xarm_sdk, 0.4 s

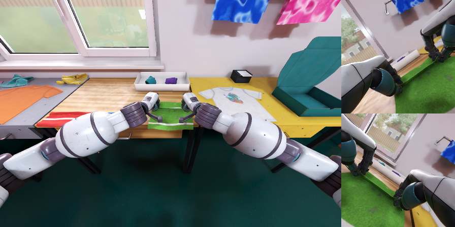R 799 -86 791, 52 9 -85, 84 14 53, 0, tips 22 49 154, 30 64 155, 6 63 154. L 802 88 791, 52 -8 -85, -84 14 -52, 0, tips 22 -49 155, 31 -66 156, 6 -62 156. Base. Head 0 42. Camera 266 0 1221, 74 0 -67, 0 -100 0
right.set_servo_cartesian([799.1, -85.8, 790.6, 148.3, -0.5, 99.5])
right.set_gripper_position(0)
right.move_thumb(22.0, 48.7, 154.2)
right.move_index(30.3, 64.4, 155.3)
right.move_middle(6.1, 62.8, 154.4)
left.set_servo_cartesian([802.5, 87.9, 790.9, -148.5, 0.5, -99.4])
left.set_gripper_position(0)
left.move_thumb(21.5, -48.6, 154.5)
left.move_index(30.7, -66.3, 155.7)
left.move_middle(6.0, -62.5, 155.6)
base.move(0.0, 0.0, 0.0)
head.move(0.1, 41.9)

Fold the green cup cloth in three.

right.set_servo_cartesian([797.4, -82.8, 797.8, 147.8, -0.4, 99.5])
right.set_gripper_position(206)
right.move_thumb(21.2, 30.8, 153.6)
right.move_index(30.0, 84.8, 156.2)
right.move_middle(6.0, 83.3, 154.9)
left.set_servo_cartesian([802.6, 85.4, 797.5, -148.5, 0.5, -99.4])
left.set_gripper_position(214)
left.move_thumb(21.3, -30.7, 152.9)
left.move_index(30.3, -86.1, 155.3)
left.move_middle(5.8, -84.8, 154.0)
base.move(0.0, 0.1, 0.0)
